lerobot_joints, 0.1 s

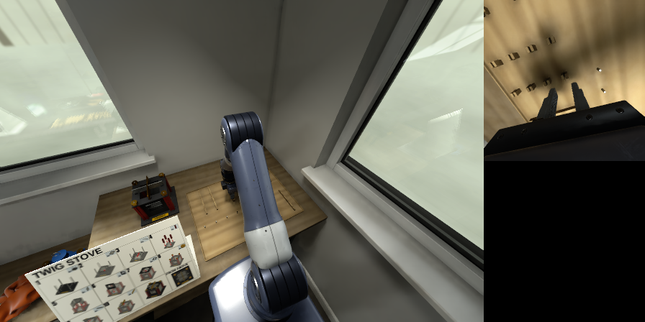R joints 7 53 90 0 37 -94, 510 -51 72, 0 0 -100, -100 5 0, 30. Torso joints 583. Base. Camera 16 118 813, 66 -31 -69, -43 -90 0
{"j1.pos": 6.6, "j2.pos": 52.8, "j3.pos": 90.0, "j4.pos": 0.3, "j5.pos": 37.0, "j6.pos": -94.0, "grip.pos": 28, "t1.pos": 582.7, "forward.pos": 0.0, "left.pos": 0.0, "turn_left.pos": 0.0}

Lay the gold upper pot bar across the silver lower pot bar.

{"j1.pos": 8.0, "j2.pos": 54.6, "j3.pos": 90.1, "j4.pos": -0.5, "j5.pos": 35.4, "j6.pos": -97.9, "grip.pos": 28, "t1.pos": 582.7, "forward.pos": 0.0, "left.pos": 0.0, "turn_left.pos": 0.0}
